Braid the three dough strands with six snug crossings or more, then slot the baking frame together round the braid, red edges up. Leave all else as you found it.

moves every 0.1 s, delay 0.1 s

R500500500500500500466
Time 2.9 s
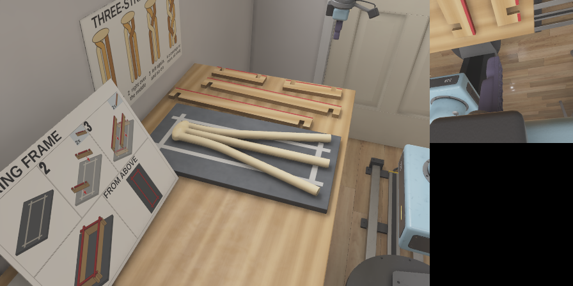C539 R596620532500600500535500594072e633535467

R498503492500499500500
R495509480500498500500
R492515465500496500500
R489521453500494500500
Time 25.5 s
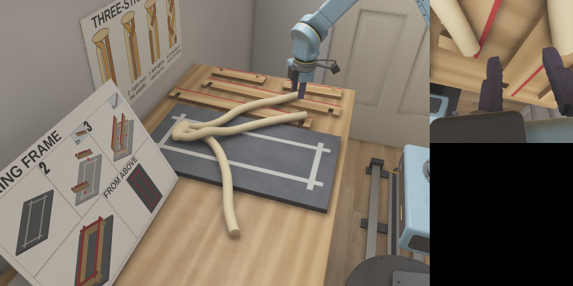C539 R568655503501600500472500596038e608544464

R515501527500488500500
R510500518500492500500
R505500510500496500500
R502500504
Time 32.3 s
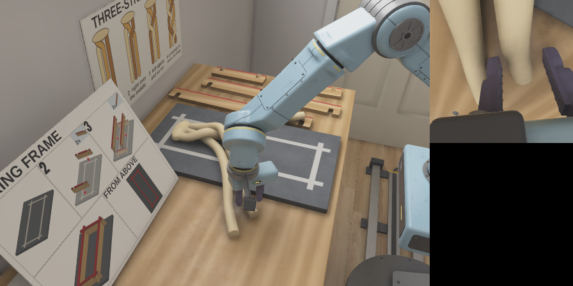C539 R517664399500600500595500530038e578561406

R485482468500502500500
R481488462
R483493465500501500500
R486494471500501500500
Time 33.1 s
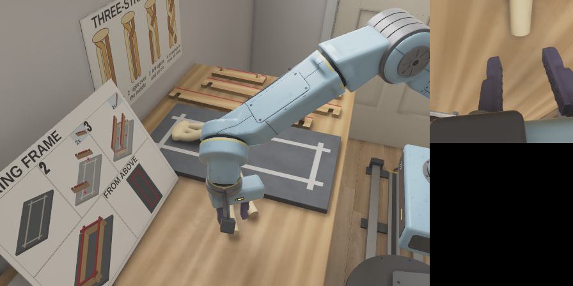C539 R506655377501600500596499526038e577567394

hold
hold
R501511511500505500500
R502522523500509501500
R502529527500509501500
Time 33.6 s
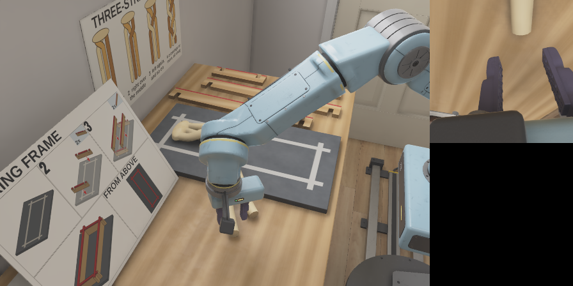C539 R507656379500600500597500524038e576567394

R503529523500507500500
R503524515500504500500
R502516508
R502508503
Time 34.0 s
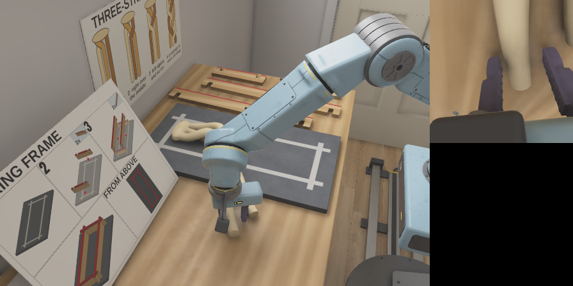C539 R507668388500600500599500513038e573570398

hold
hold
R500500500500500500483
hold
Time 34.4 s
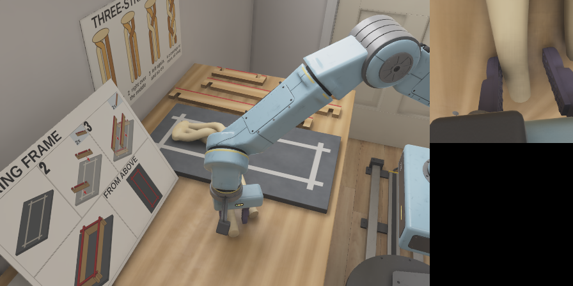C539 R508670389500600500599500513038e573571398

hold
hold
hold
hold
R504485501500498500500
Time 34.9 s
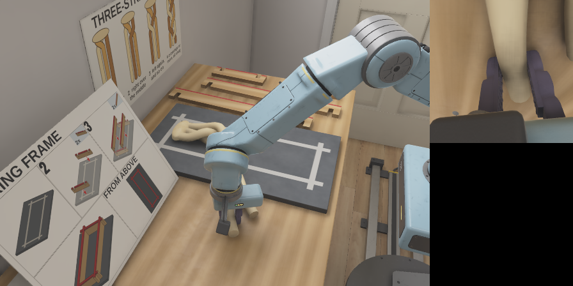C539 R508670389500600500599500513023e573571398

R507468504500494500500
R511451509500491500500
R513443514500489499500
R513439520500487499500
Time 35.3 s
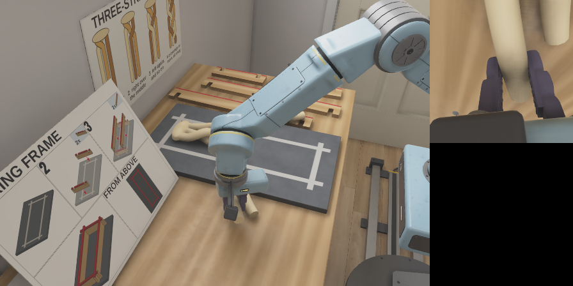C539 R511658391499600500598501521023e578562400

R513440526500485500500
R514443533500484500500
R517447538500484499500
R520455545500481499500
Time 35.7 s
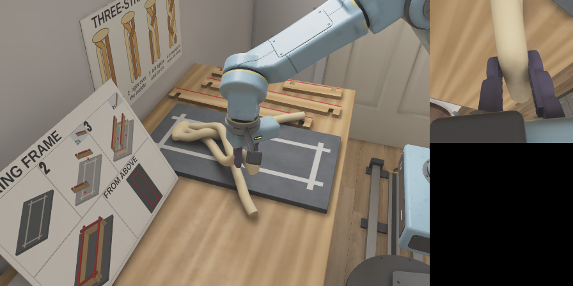C539 R516633402499600500591501541023e590547410

R523464548500477500500
R527473551500471500500
R528484549500466499500
R528492547500462499500
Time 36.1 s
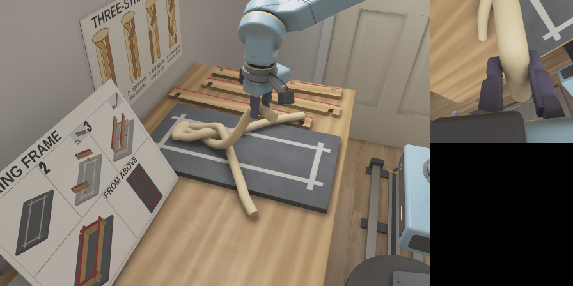C539 R526617422499600499572501570023e602537422

R526498545500461500500
R526505548500460500500
R526512550500461500500
R525518550500461500500
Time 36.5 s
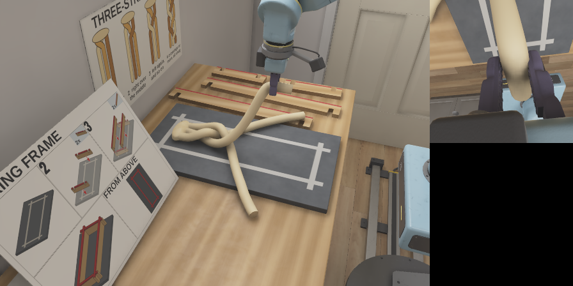C539 R537616443500600499522501598023e611533432

R523525547500462500500
R521534544500468500500
R522543541500475500500
R522550531501486500500
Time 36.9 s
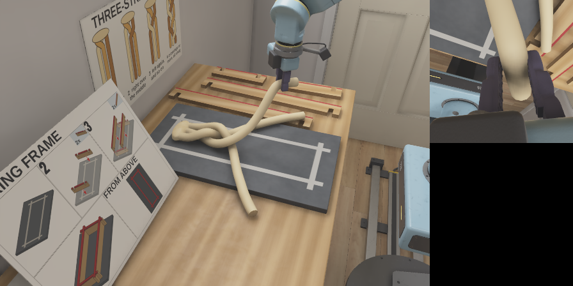C539 R547627464500600499468501595023e613534443

R523555519
R523556502500503500500
R521552487500508501500
R515542478501513501500
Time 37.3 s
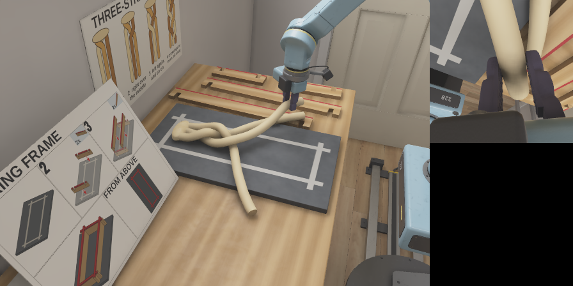C539 R557650473500600499458501591023e607539452

R509530477501516500500
R505518482500513500500
R503511489500509500500
R502505495
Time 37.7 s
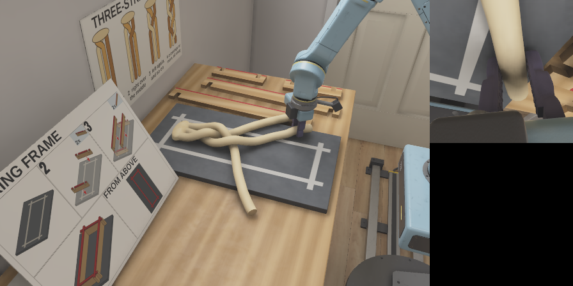C539 R561665464500600500476500597023e600543450

hold
hold
hold
hold
R500500500500500500515
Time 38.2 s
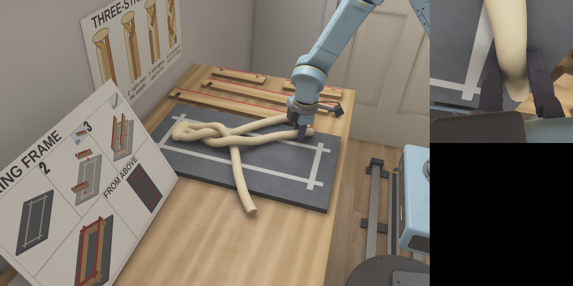C539 R562666463500600500480500598023e599544449

hold
hold
hold
R500499500
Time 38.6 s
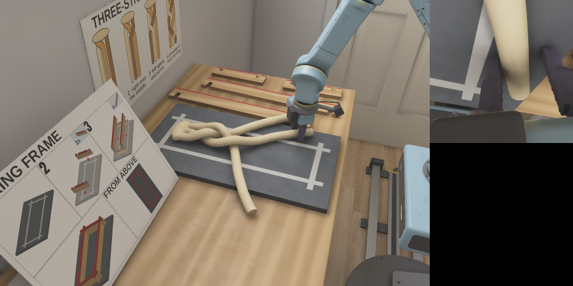C539 R562666463500600500480500598038e599544449

R500489498
R501479497
R507476506500498500500
R513481520500496500500
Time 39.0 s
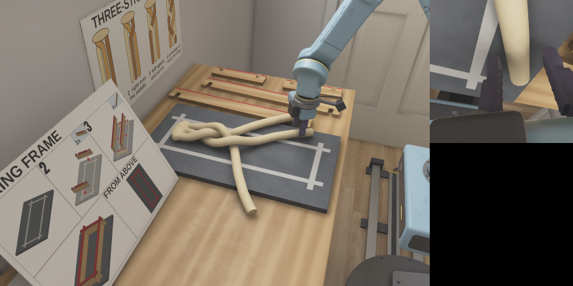C539 R562660462499600500479500598038e602541447

R520487533500493500500
R525494538500491499500
R523498537499492500500
R519498530499494500500
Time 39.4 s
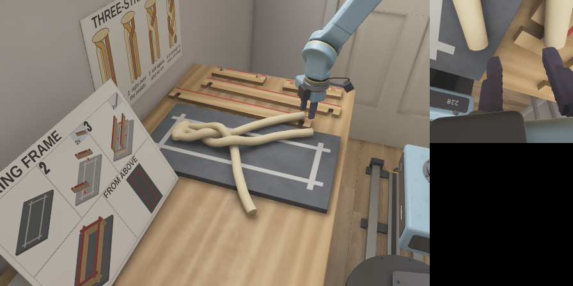C539 R571655477500600500469500595038e611538453

R513498521500496500500
R508499513501497500500
R504500506
hold
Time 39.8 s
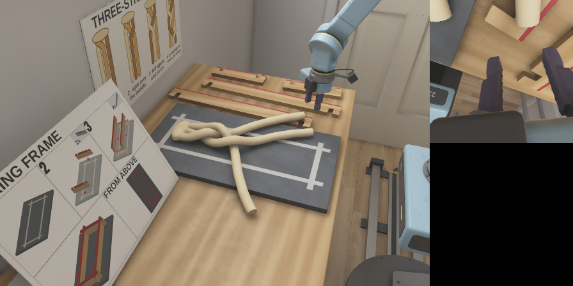C539 R576655485500600500463500593038e616538459

hold
R484507499500503500500
R470514499500506500500
R464521499500506499500
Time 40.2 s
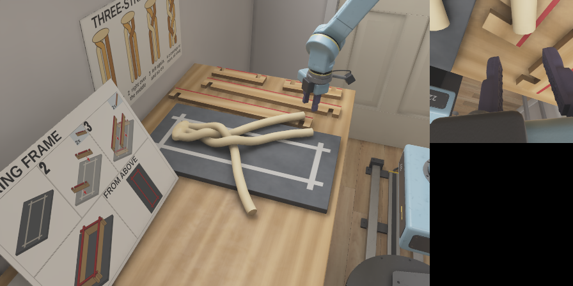C539 R572657485500600500466500594038e614539459

R470522499500505500500
R479521500500503500500
R489516501
R497508500
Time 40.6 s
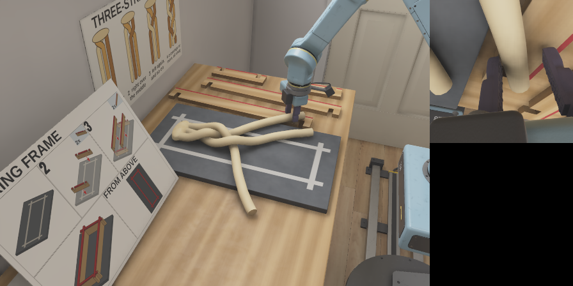C539 R561666485501600500472500596038e602547462

R499503500
hold
R500500500500500500483
hold
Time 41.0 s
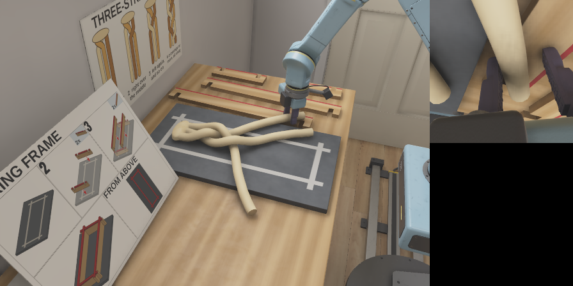C539 R560667485500600500472500596038e600549463

hold
hold
hold
hold
R499485502500494500500
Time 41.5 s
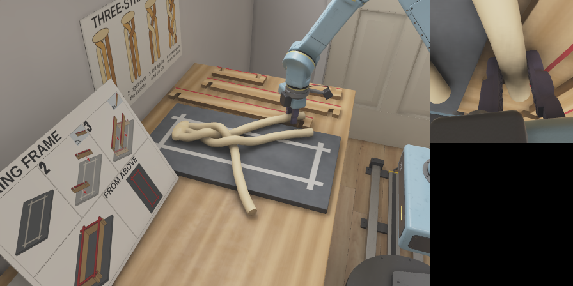C539 R560667484500600500472500596023e600549463

R497469503500487500500
R493452500500487500500
R488443493500492500500
R483442482500502500500
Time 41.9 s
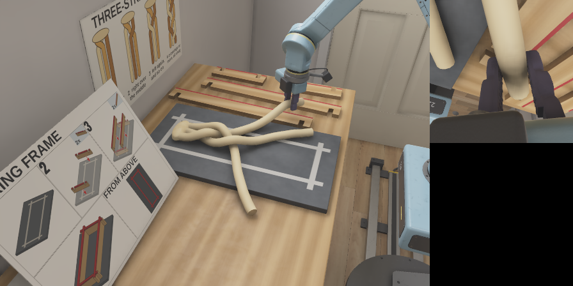C539 R558652485500600500458500591023e606543460

R480445470500512500500
R479457460500521500500
R479467454500527500500
R479478451500534500500
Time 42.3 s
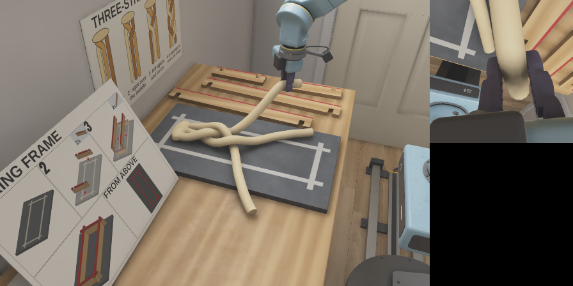C539 R550630470500600500479500598023e613535447

R482488453500538500500
R483496458500539500500
R484501462500539500500
R483507462500540500500
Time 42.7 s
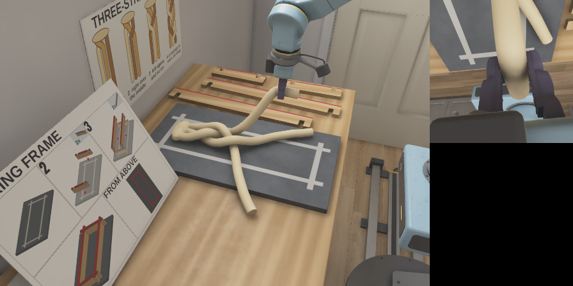C539 R542626450500600500534500594023e611533436

R482511464500539500500
R481518465500540500500
R483524468500538500500
R486533468500530501500
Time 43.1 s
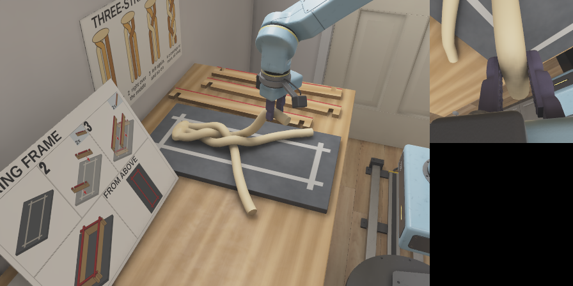C539 R535632435500600500581500559023e604537426

R491543468500521501500
R503551474500510500500
R514553483500501500500
R518546492500493500500
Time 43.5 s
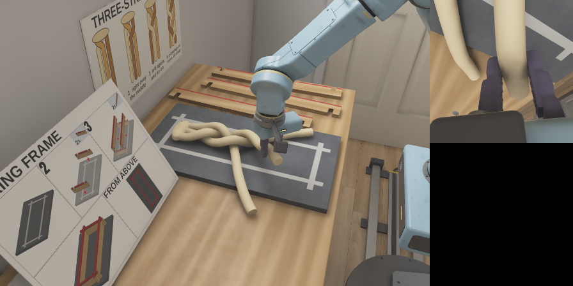C539 R533651422500600500593500537023e593544418

R516535498500488500500
R512523500500488500500
R508514501500491500500
R504506500
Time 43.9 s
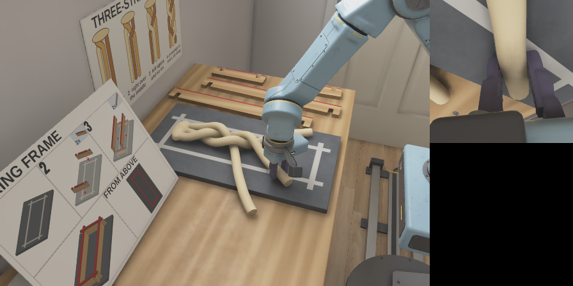C539 R539665421500600500587500550023e588549419

hold
hold
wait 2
R500500500500500500515
hold
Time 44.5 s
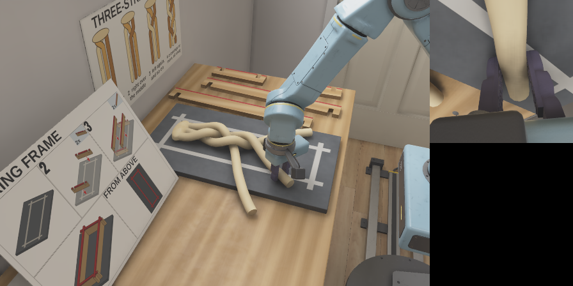C539 R540666422500600500586500552023e587549419

hold
hold
R500497500
R498487499
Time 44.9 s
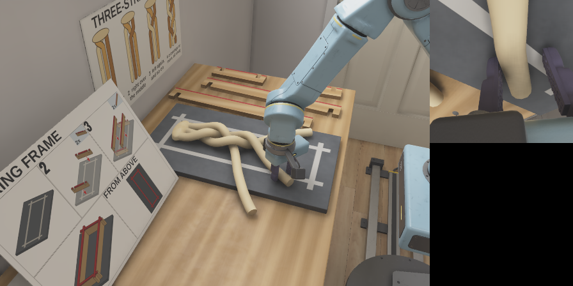C539 R540666422500600500586500552038e587549419

R495477496
R489474487500502500500
R482477476500504500500
R474486464500507500500
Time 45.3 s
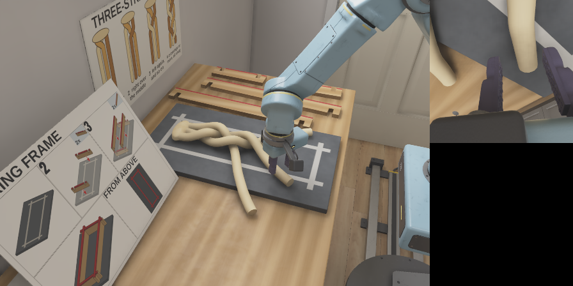C539 R536657418500600500587500550038e591546417

R469495456500509500500
R468501455500510500500
R472502460500510500500
R477502468500508501500
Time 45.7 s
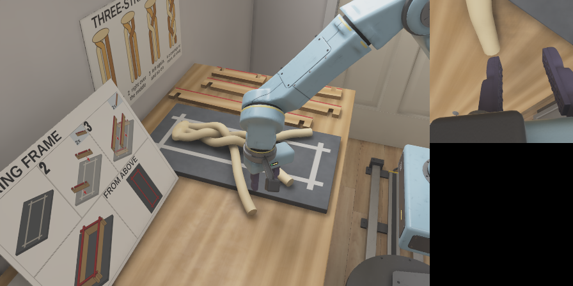C539 R524654399500600500593500538038e587551406

R481502474500506501500
R488501483
R493500489500502500500
R496500495
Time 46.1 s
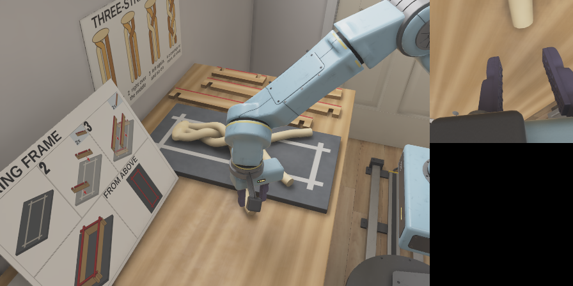C539 R517655389500600500595500531038e583557399

hold
hold
hold
R501507509500502500500
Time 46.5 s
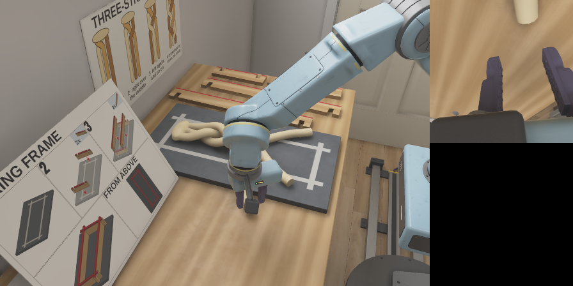C539 R517655389500600500595500530038e583558398

R501514518499504500500
R501520525499505500500
R502523527500505500500
R502522523
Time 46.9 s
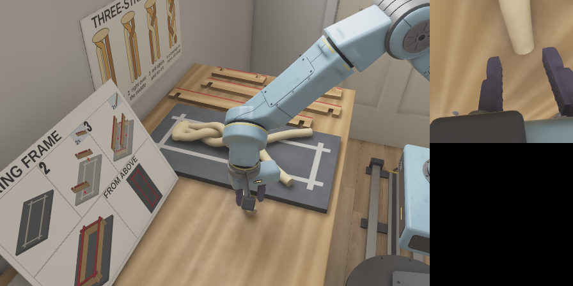C539 R517662397500600499597500524038e581559401

R503520515500502500500
R502516509500501500500
R501511505
hold
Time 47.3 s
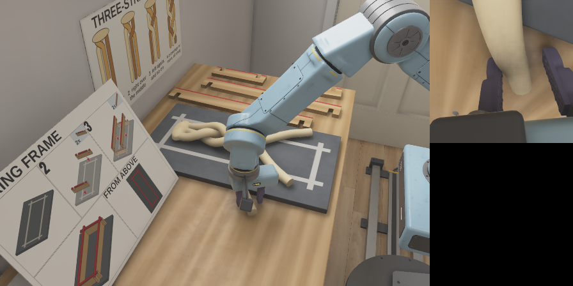C539 R518670403500600500598500522038e577562404

hold
R500500500
R500500500500500500483
hold
hold
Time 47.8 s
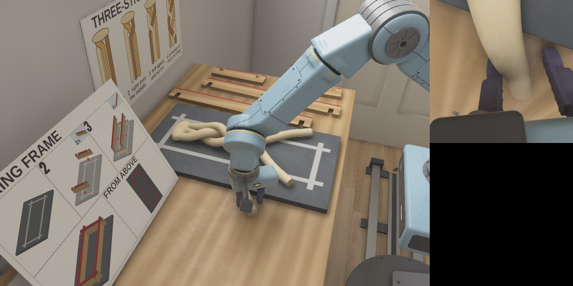C539 R518670403500600500598500522037e576563404

hold
hold
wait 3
R504487503
R508471506500499500500
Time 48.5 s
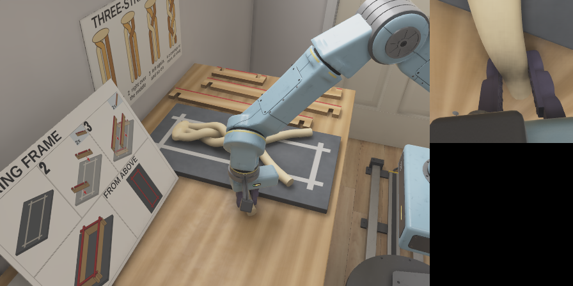C539 R518670403500600500598500522023e576563404

R511455512500497500500
R513447518500493500500
R517445527500485500500
R521451532500476499500
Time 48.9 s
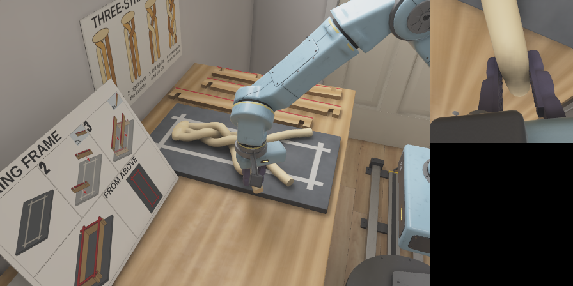C539 R522653408500600500596500527023e586551408

R522464536500468499500
R524474537500463499500
R524486533500462500500
R521494528500461500500
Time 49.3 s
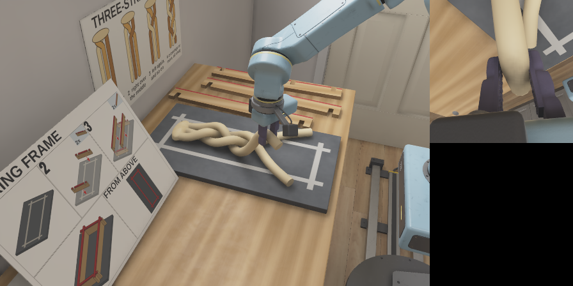C539 R532636423500600500575500566023e599540421

R519500526500461499500
R519503526500461499500
R518507527500462500500
R518510528500462500500
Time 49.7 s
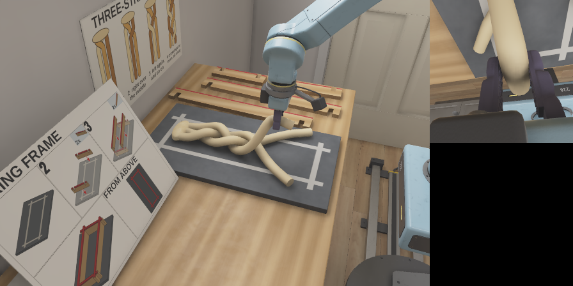C539 R540636435501600500527500596023e605536430

R517515527500462500500
R518521525500464500500
R520532522500473500500
R521540516500485500500
